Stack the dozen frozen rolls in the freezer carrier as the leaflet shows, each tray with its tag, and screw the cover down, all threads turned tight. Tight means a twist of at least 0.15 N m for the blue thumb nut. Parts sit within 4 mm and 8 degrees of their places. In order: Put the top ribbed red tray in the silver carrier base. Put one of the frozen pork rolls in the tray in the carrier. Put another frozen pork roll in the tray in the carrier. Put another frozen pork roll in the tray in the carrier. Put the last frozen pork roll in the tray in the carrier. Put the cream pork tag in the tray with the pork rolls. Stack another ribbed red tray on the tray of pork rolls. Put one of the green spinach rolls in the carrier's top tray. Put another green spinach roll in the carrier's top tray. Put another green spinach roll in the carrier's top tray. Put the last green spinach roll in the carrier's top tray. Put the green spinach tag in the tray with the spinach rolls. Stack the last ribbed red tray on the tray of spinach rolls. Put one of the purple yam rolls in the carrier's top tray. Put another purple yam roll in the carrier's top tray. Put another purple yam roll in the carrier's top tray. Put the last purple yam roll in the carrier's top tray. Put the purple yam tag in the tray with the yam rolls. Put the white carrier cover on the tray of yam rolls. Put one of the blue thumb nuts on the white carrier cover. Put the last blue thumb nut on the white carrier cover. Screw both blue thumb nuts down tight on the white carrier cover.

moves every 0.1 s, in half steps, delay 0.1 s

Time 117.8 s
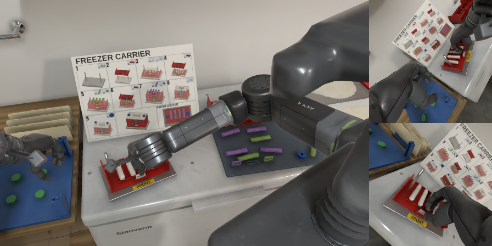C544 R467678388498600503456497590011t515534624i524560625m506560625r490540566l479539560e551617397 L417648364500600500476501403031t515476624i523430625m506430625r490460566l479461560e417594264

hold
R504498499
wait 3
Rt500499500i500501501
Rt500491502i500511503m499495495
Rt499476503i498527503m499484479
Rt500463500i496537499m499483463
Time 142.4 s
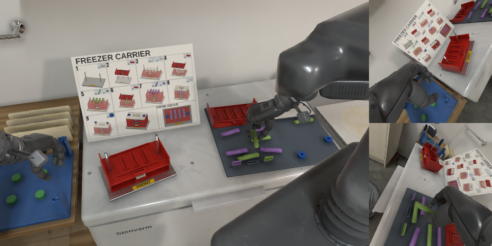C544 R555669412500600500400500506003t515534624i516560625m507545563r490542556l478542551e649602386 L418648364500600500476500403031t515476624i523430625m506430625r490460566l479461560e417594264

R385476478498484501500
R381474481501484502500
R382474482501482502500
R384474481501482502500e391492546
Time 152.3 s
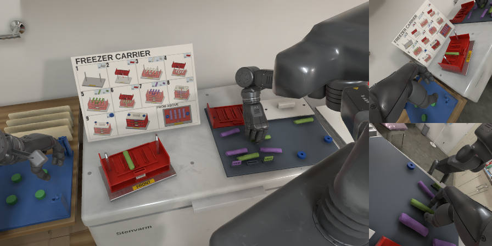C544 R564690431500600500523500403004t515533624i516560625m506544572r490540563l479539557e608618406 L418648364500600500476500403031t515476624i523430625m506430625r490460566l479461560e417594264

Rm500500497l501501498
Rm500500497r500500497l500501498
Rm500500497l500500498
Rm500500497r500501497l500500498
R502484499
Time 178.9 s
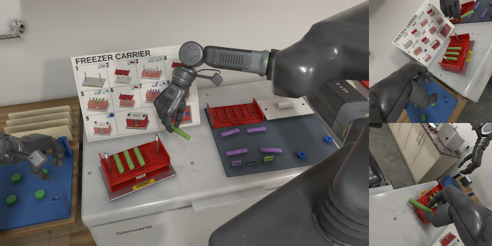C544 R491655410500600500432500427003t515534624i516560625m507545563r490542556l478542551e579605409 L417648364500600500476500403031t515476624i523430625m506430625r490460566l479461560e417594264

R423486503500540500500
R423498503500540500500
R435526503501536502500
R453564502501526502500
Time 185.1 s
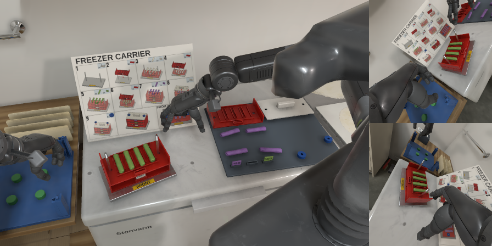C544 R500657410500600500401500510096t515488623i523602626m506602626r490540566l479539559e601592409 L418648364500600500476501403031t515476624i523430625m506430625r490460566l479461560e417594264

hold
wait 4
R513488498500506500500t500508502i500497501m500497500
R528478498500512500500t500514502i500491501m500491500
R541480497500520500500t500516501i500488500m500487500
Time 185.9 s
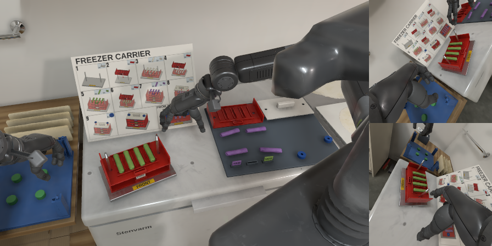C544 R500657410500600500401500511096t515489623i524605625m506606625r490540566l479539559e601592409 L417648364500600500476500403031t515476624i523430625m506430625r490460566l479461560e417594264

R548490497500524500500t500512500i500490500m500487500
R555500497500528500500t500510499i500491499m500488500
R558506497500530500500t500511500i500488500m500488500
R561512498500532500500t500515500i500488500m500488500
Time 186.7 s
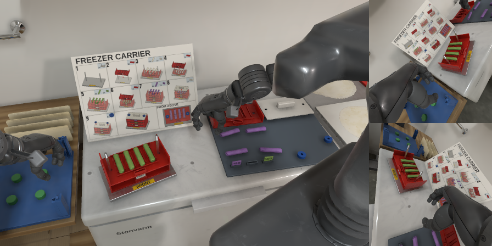C544 R521657409500600500411500546040t515521624i523575625m506576625r490540566l479539559e620593404 L418648364500600500476501403031t515476624i523430625m506430625r490460566l479461560e417594264

R560518496500530500500t500509500i500490500m500489500
R560516496500530500500t501502499i500498499m500498499
R562518495499532498500t501500500i500498500m500499500
R560516496499530498500t501500500
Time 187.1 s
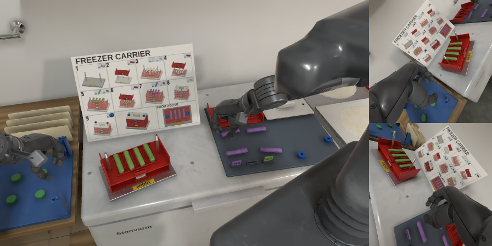C544 R533661409499600500423499564018t515530624i524563625m506563625r490540566l479539559e629595401 L418648364500600500476500403031t515476624i523430625m506430625r490460566l479461560e417594264

R560516496499530498500t500504500i500497500m500497500r500500499
R560516496502530499500t499501500i500498500m500499500r501500500
R560518496502530499500t499501500r501500500
R558518497500532500500t500504499i500497499m500498499r500500499l500500499
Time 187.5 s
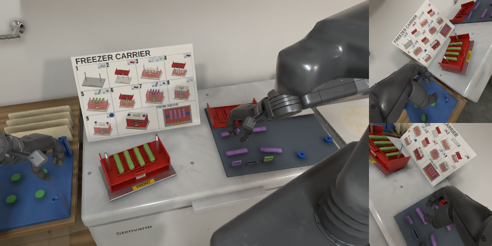C544 R544664408500600500438500579016t515531624i524562625m506563625r490540566l479539559e637598396 L418648364500600500476500403031t515476624i523430625m506430625r490460566l479461560e417594264

R558518497500532500500t500501500i500499500m501500500r499500500l500500501
R558518497500530500500t500504499i500498499m500498499r499500499l500500499
R560518496499530498500t501507498i499497499m500497499r500500497l500500497
R560520496499530498500t500499501i500501501m500499501r500500501l500500501
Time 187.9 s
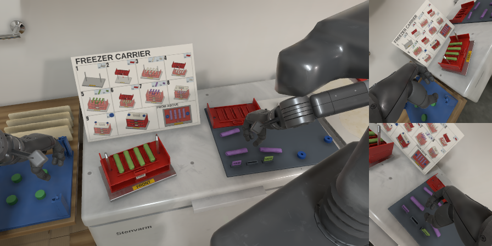C544 R556668408499600500457499590013t515533624i524560625m506562625r490540565l479539559e644601391 L418648364500600500476500403031t515476624i523430625m506430625r490460566l479461560e417594264

R558524497500530500500t500500501i500501500m500500501r500500501l500500501
R553530496500528500500t500503500i500499500m500499500r500501499l500500499
R545534496500524500500t500498500i500501500m500501500r500500501l500500501
R528540498500514500500
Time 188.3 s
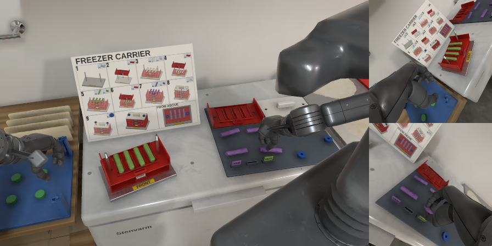C544 R567673407499600500476500597010t515535624i523560625m506561625r490540565l478539559e650602386 L418648364500600500476501403031t515476624i523430625m506430625r490460566l479461560e417594264

R514542500502508499500
R504530499
R500512500
hold
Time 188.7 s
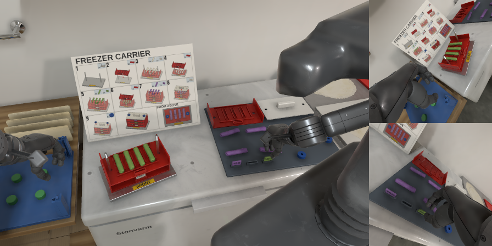C544 R571681407500600500483499599014t515532624i523561625m506561625r490540566l478539560e650604386 L418648364500600500476500403031t515476624i523430625m506430625r490460566l479461560e417594264

hold
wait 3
R497498499
hold
R497498499
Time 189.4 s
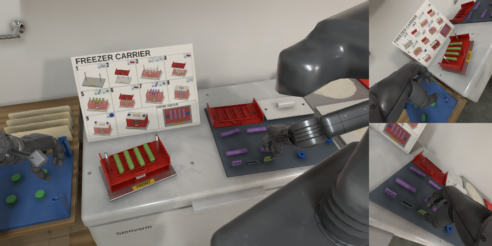C544 R571681407500600501483499599014t515532624i523561625m506562625r490540566l478539560e649604386 L418648364500600500476500403031t515476624i523430625m506430625r490460566l479461560e417594264

hold
R500498500
hold
R500506500
R503518501
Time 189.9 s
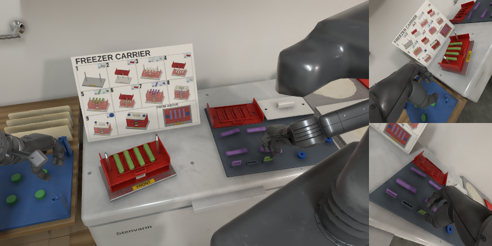C544 R571681407500600501483499599014t515532624i523561625m506562625r490540566l478539560e649604386 L418648364500600500476500403031t515476624i523430625m506430625r490460566l479461560e417594264

R502526499
R502528499e488504511
R500522500e489498512
R500510500e492502506
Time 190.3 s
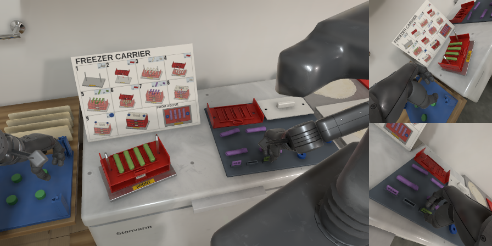C544 R571686407500600500483500599014t515532624i523561625m506562625r490540566l478539560e648605388 L418648364500600500476500403031t515476624i523430625m506430625r490460566l479461560e417594264

Re497500502
hold
R500498500498500501500t500504500i500496500m500496500
hold
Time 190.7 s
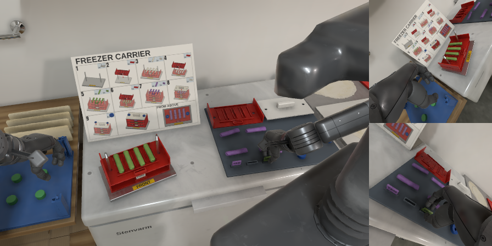C544 R571687407500600501483499599014t515532624i523561625m506561625r490540566l478539560e647605389 L418648364500600500476500403031t515476624i523430625m506430625r490460566l479461560e417594264

Ri500496500m500495500
Rt500503500i500495500m500495500
Rt500503500m500495500
Rt500503500i500495500m500495500
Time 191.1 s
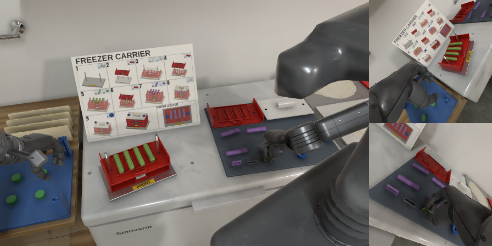C544 R571687407499600500483500599004t515537624i523556625m506555625r490540566l478539560e647605388 L418648364500600500476501403031t515476624i523430625m506430625r490460566l479461560e417594264

Rt499500500m500498500
Rt500505499i500498499m500498499r500500499l501500499
Rt501511496i499496498m500497497r500500497l501500497
R502500499t502515494i499495497m499495496
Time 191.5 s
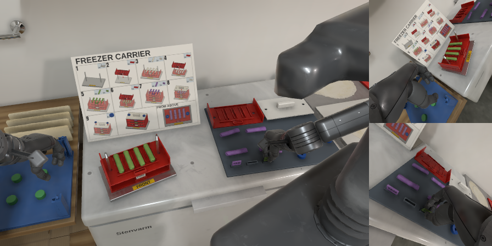C544 R571687407499600500483500599001t515537624i524553625m506553625r490540566l479539560e647605388 L418648364500600500476501403031t515476624i523430625m506430625r490460566l479461560e417594264

Rt501513495r500500497
Ri498493497m499493497r500500497l501500497
Rt501512496
Ri498493498r500500497
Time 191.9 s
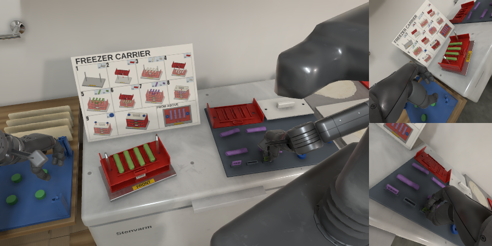C544 R571687407499600500483500599000t515539623i524553625m506554625r490540562l479539556e647605388 L418648364500600500476500403031t515476624i523430625m506430625r490460566l479461560e417594264

Rr500500497l500500498
R500496500
R500478500r500501497l500500498
R494460499
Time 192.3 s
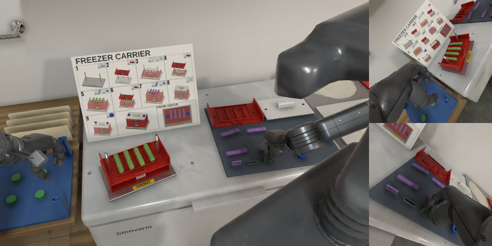C544 R571687407500600500483500599000t515539624i523553625m506553625r490540559l479539554e647605388 L418648364500600500476500403031t515476624i523430625m506430625r490460566l479461560e417594264

R468446492498498497500
R435442488494494494500r499501499l500501499
R403450485491492494500
R391462484489490495500
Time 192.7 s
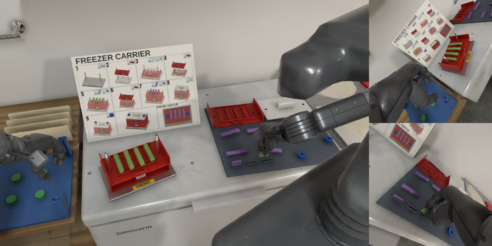C544 R563677406501600497481503598000t515539624i523553625m506553625r490541557l479540552e644603391 L418647364500600501476500403031t515476624i523430625m506430625r490460566l479461560e417594264

R382472482489490495500r500501499l500501499
R384472481490490492500e369480559
R384474481490490492500e365476547
R383472480491488494500r500502499l500501500
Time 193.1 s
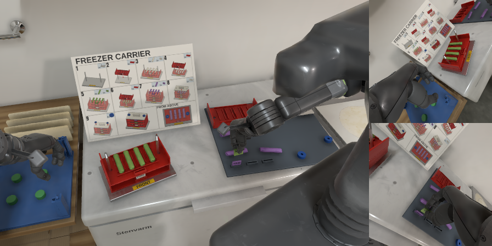C544 R540671402507599491475511596000t515539624i523553625m506553625r490542556l478541551e620601405 L418648364500600500476500403031t515476624i523430625m506430625r490460566l479461560e417594264

R383474480491490494500
R386474480491490494500
R386474480491490494500
R386474480491490494500e382486492
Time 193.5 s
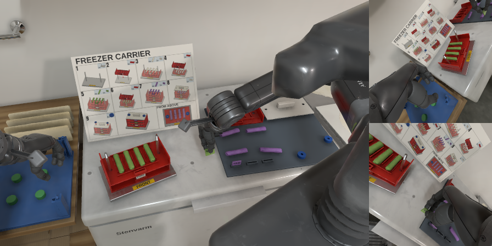C544 R517666398512598485469518593000t515539624i523553625m506553625r490543556l478542551e595598410 L417648364500600500476500403031t515476624i523430625m506430625r490460566l479461560e417594264

R386474480491490494500e383484484
R385474483491490494500
R387476482490490492500
R387478482491490494500
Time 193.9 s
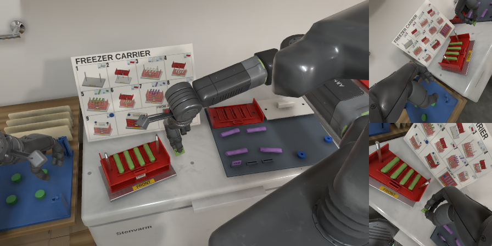C544 R493661395519596479464526589000t515539624i523553625m506553625r490543556l478542551e571595407 L417648364500600500476500403031t515476624i523430625m506430625r490460566l479461560e417594264

R386484480493490493500
R388496481493492493500
R412528484494494494500e407520444
R441560491496496498500e441544458
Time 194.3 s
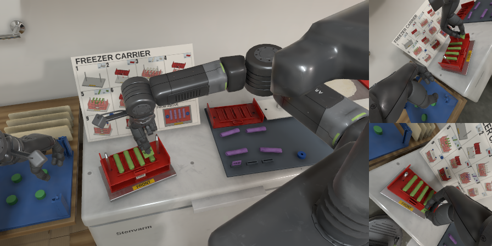C544 R471660390526593475460534585000t515539624i523553625m506553625r490543556l478542551e549597398 L417648364500600500476500403031t515476624i523430625m506430625r490460566l479461560e417594264

R474570498e469560475
R496558501e489564488
R506534501
hold
